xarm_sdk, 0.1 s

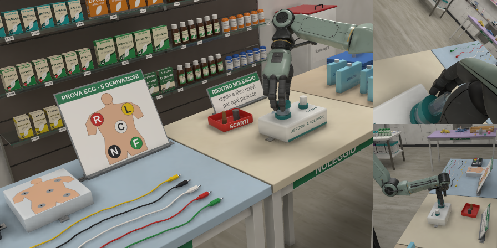R 510 222 972, 1 1 -100, -43 90 1, 57, tips 19 18 149, 31 94 150, 8 94 150, -14 49 79. Base. Camera -395 1202 1452, 77 -51 -37, -59 -80 -12
arm.set_servo_cartesian([509.9, 221.6, 971.7, 179.7, 0.5, -154.6])
arm.set_gripper_position(417)
arm.move_thumb(19.3, 18.3, 148.7)
arm.move_index(30.8, 93.9, 150.2)
arm.move_middle(8.3, 94.0, 150.0)
arm.move_ring(-13.6, 48.6, 79.4)
base.move(0.0, 0.0, 0.0)

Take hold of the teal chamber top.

arm.set_servo_cartesian([510.0, 221.5, 971.6, 180.1, 0.3, -147.1])
arm.set_gripper_position(419)
arm.move_thumb(19.4, 18.4, 148.7)
arm.move_index(30.8, 93.8, 150.3)
arm.move_middle(8.3, 94.0, 150.1)
arm.move_ring(-13.6, 48.7, 78.6)
base.move(-0.1, 0.0, 0.0)
